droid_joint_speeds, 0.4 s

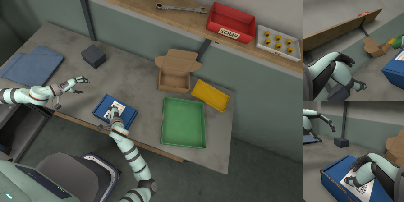R joints 42 29 -41 115 52 -71 82, 462 36 935, -4 60 -80, 96 25 14, 26, tips 13 20 104, 18 58 105, 4 59 106. L joints 25 74 -30 131 16 -41 90, 497 213 1001, 54 -35 -76, -77 15 -62, 60, tips 13 -3 105, 18 -76 105, 3 -76 105. Torso joints 249. Base. Camera 277 -215 1757, 42 9 -90, 49 -86 15

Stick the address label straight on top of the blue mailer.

[-0.10, 0.17, 0.06, 0.06, 0.08, 0.12, -0.13, 0.67, 0.000, 0.000, 0.000, 0.000, 0.000, 0.000, 0.000, 0.000, 0.000, 0.00, 0.01, 0.00, 0.00, 0.01, 0.01, 0.00, 0.26, 0.000, 0.000, 0.000, 0.000, 0.000, 0.000, 0.000, 0.000, 0.000, 0.000, 0.000, 0.000, 0.000]
